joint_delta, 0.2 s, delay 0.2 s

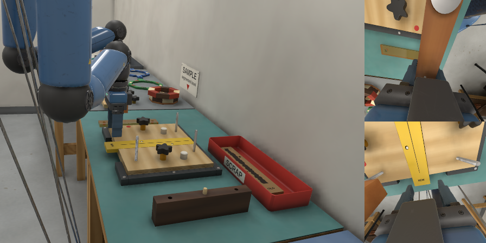R joints -50 -10 114 0 -105 63, 267 10 966, 0 0 -100, -21 -98 0, 64. L joints 5 -11 123 0 -112 -108, 356 241 1009, 0 0 -100, -98 22 0, 40. Torso joints 845. Base. Camera -86 -839 1326, 55 77 -33, 83 -55 10

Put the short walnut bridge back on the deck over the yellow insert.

R652441611498446348500 L394486515502499606487 B500500500
